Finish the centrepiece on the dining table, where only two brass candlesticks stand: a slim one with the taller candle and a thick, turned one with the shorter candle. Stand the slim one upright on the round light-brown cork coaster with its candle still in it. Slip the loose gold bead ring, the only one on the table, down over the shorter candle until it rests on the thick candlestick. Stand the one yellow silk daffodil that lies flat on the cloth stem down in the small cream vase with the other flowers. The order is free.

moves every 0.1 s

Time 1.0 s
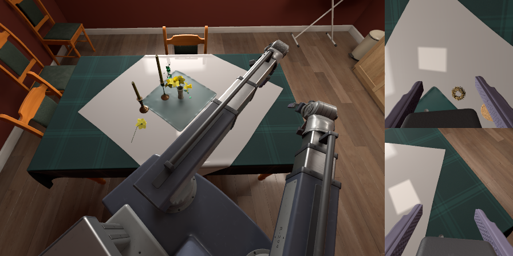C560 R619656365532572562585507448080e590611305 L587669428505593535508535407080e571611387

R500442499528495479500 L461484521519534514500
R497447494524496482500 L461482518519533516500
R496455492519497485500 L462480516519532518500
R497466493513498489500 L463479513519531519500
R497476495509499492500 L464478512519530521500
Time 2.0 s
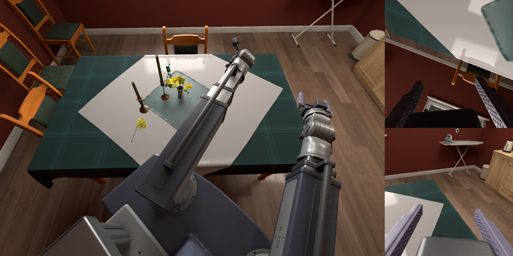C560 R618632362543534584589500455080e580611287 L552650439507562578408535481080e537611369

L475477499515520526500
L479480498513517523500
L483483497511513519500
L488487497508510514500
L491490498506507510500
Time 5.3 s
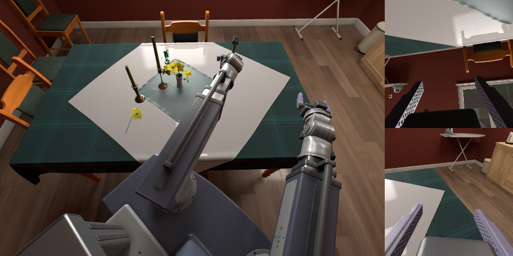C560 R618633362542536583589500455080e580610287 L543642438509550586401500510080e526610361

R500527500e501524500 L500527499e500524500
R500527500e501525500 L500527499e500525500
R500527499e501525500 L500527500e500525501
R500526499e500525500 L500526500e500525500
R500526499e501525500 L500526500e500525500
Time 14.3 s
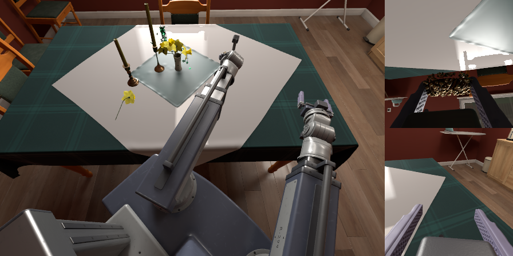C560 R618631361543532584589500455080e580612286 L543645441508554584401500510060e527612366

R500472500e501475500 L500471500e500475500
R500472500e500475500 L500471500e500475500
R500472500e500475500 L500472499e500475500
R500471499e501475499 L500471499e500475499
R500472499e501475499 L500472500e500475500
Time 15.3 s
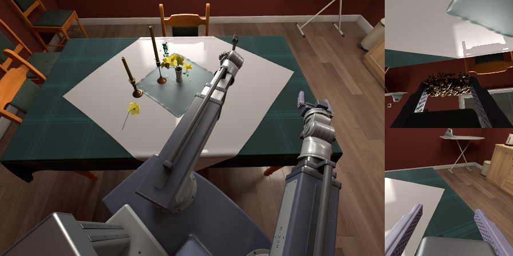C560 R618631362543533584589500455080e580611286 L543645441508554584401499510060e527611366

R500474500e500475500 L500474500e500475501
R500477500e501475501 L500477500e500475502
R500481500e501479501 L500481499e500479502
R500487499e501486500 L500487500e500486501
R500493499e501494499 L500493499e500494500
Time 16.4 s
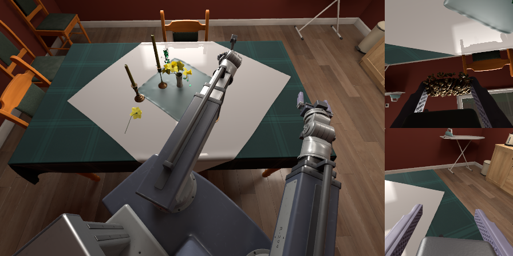C560 R618632361543534584589500455080e580611287 L540646441507556583400500508060e525611367

L455499496500493500500
L448499495500490500500
L444499494500488501500
L442499493500487501500
L441499493500486501500
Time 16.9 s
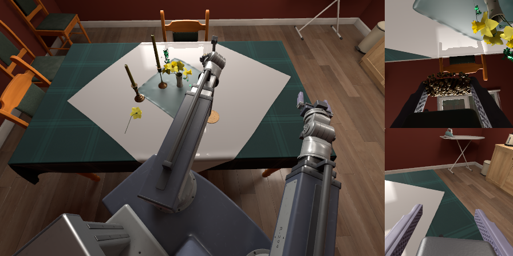C560 R618632361543534584589500455080e580611287 L515646439493556583400500492060e511611363

L440499492500486500500
L440499492500485500500
L441499491500486500500
L442499492500487500500
L442499493500488500500
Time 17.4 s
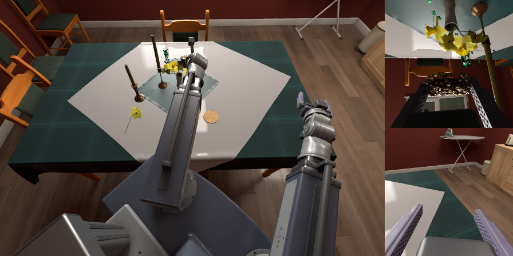C560 R618632361543534584589500455080e580611287 L486646435475556579405501470060e498611361

L442499494500488501500
L442499495500489501500
L442498497500491500500
L442498498500493500500
L442499499500494500500
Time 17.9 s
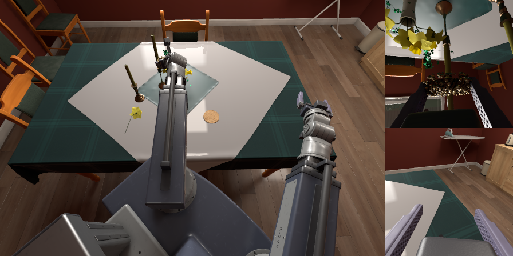C560 R618632361543534584589500455080e580611287 L458646433463556574411501454060e482611362

L443499500500494501500
L443498501500495501500
L444498502
L445499502500498500500
L447499503500498500500
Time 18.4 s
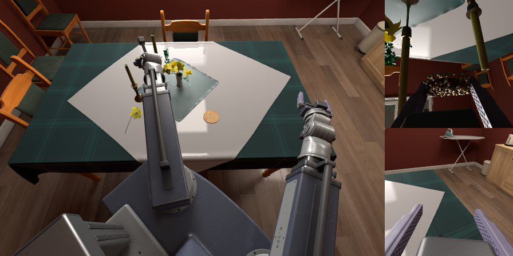C560 R618632361543534584589500455080e580611287 L430646433458556571414500449060e462611365

L453498503
L461498503
L469498502
L478498502
L486499501
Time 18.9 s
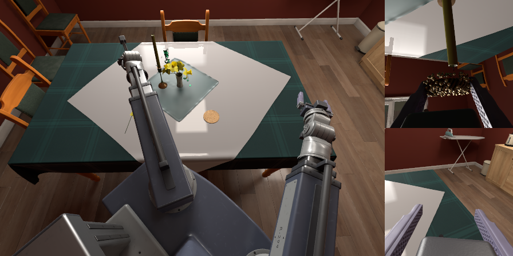C560 R618632361543534584589500455080e580611287 L412646435457556571415500448060e448611367

L493499500
hold
hold
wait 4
L502499500
hold
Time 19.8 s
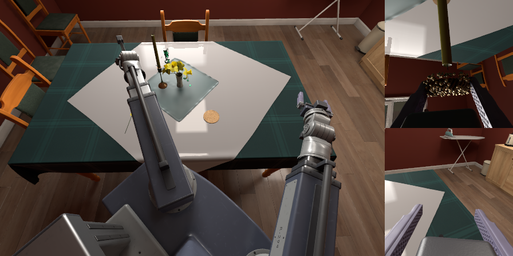C560 R618632361543534584589500455080e580611287 L410646435457556571415500448060e446611368

hold
hold
L499499502
L499499504
L499499503
hold
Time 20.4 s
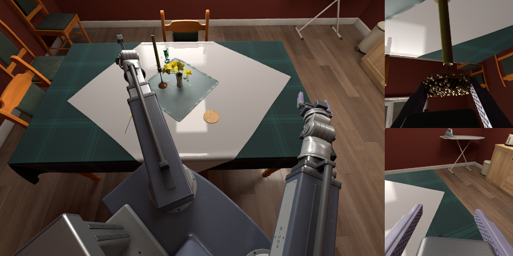C560 R618632361543534584589500455080e580611287 L409646436457556570415500448060e446611369

hold
hold
R501503500e501503500 L500502500e499503500
R501508500e501509500 L500507500e499509500
R501515500e501516500 L501514500e499516500
R501521499e501521500 L501521500e500521500
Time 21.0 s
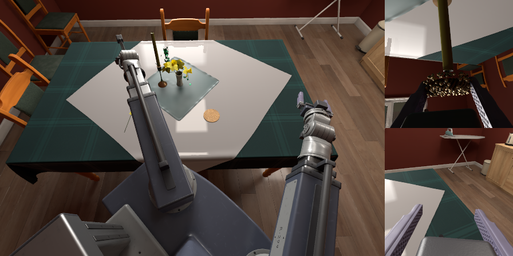C560 R618632362543534584589500455080e581610287 L409646436457556571415500448060e446610369

R501527499e501524500 L501527499e499524501
R501531499e501525501 L501530499e498525502
R501530500e501525501 L501529499e499525502
R501529500e501525501 L501529500e499525502
R500527500e500525500 L501527500e499525501
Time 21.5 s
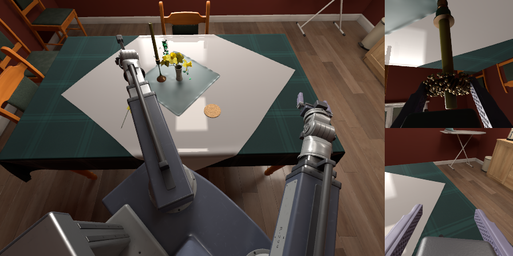C560 R618633362542536583589500455080e581610287 L409647436458558570415500448060e445610369

R500526499e500525500 L501526500e499525500
R500527499e500525500 L501526500e499525500
R501528499e501524500 L501527499e499524500
R501528500e501524501 L501527499e499524500
R501527500e501525500 L500526499e499525500
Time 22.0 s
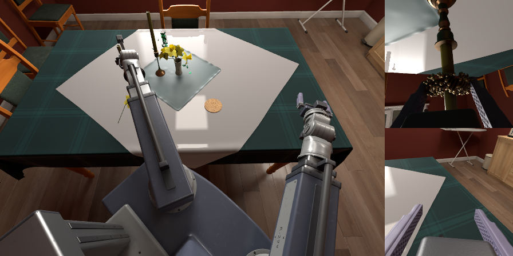C560 R618633362542536583589500455080e581609287 L409647436458558570415500448060e445609369

R501526500e500525500 L500526500e499525500
R501525499e500524499 L500525500e499524500
R501524499e500524499 L501524500e500524500
R500521499e500525498 L501520500e501525498
R500515500e500518499 L501514499e501518498
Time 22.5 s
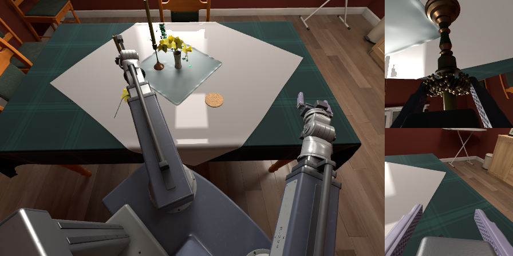C560 R618632361543534584589500455080e581610287 L409646436457556571415500448060e445610369

L501506499
hold
hold
L501499500500500500520
hold
hold
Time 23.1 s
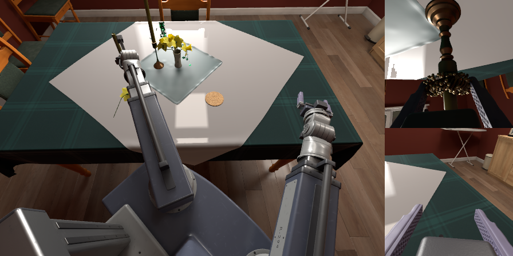C560 R618632362543534584589500455080e580611287 L409646436457556571415500448060e446611369

hold
L500499499
hold
hold
hold
L502499497
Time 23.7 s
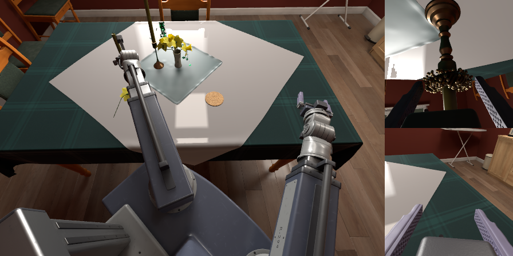C560 R618632362543534584589500455080e580611287 L409646436457556571415500448080e446611369

L505499492
L510499485
L514499479
L515499476
L515499476
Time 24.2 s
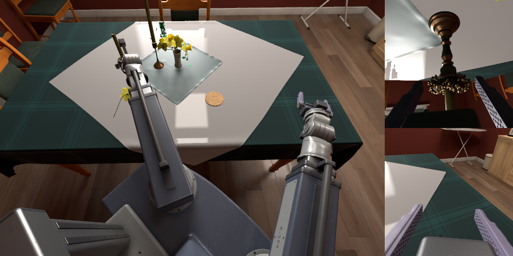C560 R618632362543534584589500455080e580611287 L414646429457556571415500448080e450611362

L513499479
L510499485
L506499491
L502499496
hold
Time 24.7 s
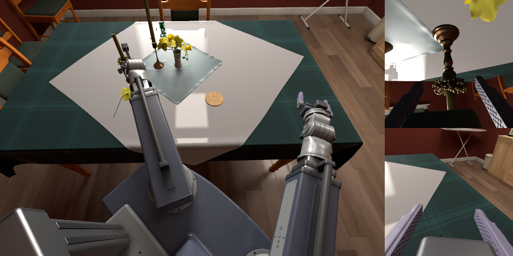C560 R618632362543534584589500455080e580611287 L418646422457556571415500448080e454611355

hold
hold
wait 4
L500500491500494498460
L499501481501487496460
L497500472504478494460
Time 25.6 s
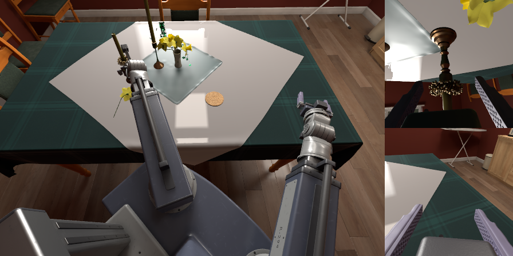C560 R618632362543534584589500455080e580611287 L417647419453557567419503441080e455611354

L493498467506472493500
L489495467510468493500
L487492468513465494460
L486490472516465494460
L486490477518465494460
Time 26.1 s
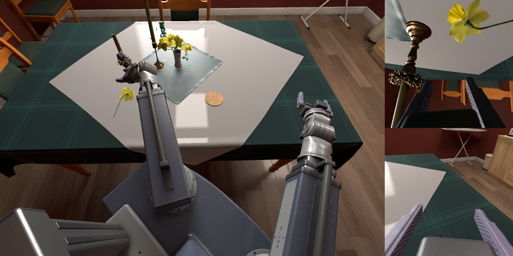C560 R618632362543534584589500455080e580611287 L412645404429554546459523412046e463611351

L487492481520466494468
L489494484521467494500
L491497486522467493500
L493500488522468493500
L496503490522468493500
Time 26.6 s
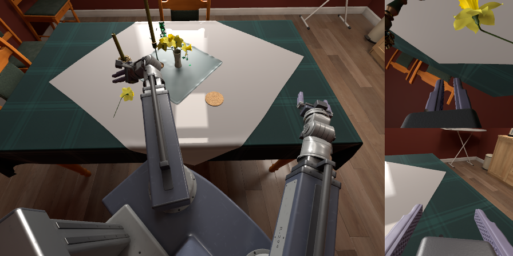C560 R618632362543534584589500455080e580611287 L407643397416551521513555418014e465611359

L499505491522468493500
L502507491523468493500
L504508491523469494500
L506507490521472496500
L508506490520474497500
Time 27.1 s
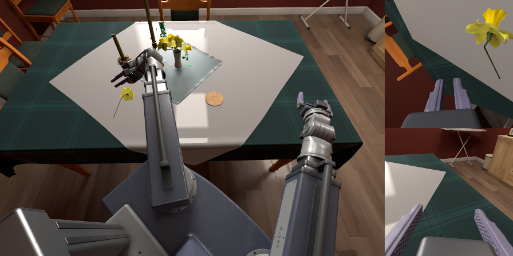C560 R618632362543534584589500455080e580611287 L408646392417556497552576461014e464611369

L508504490517479498500
L507502492514483500500
L506501493510488500500
L504500496507491500500
L502500497
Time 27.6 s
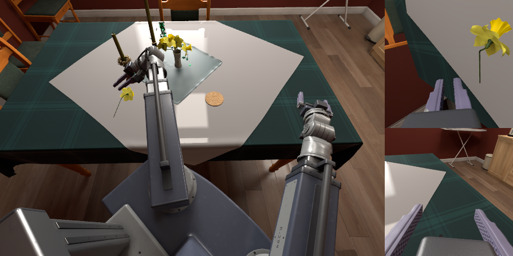C560 R618632362543534584589500455080e580611287 L411648388420559488560580493014e465611371

hold
hold
hold
R501502499 L501501500
R501508499e501509500 L501507500e500509500
R501517500e501517500 L501516500e500517500
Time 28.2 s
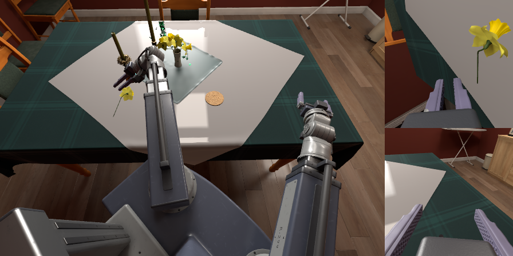C560 R618632361543534584589500455080e580610287 L411648388420559487560580495014e465610372

R500525500e501523501 L500524499e499523500
R500530500e501525501 L500530500e498525499
R500530500e501525501 L500530500e498525500
R501529500e501525501 L501528500e499525500
R501526499e501525500 L501525499e501525500
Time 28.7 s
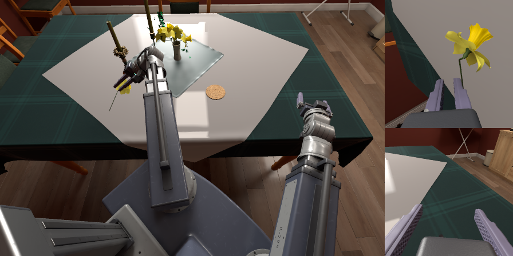C560 R618633362542536583589500455080e581611287 L411649388421560487561579495014e465611372

R501519499e500524498 L501519499e503524500
R500510499e500515498 Le502515500
R500503500e500505499
L500498500
hold
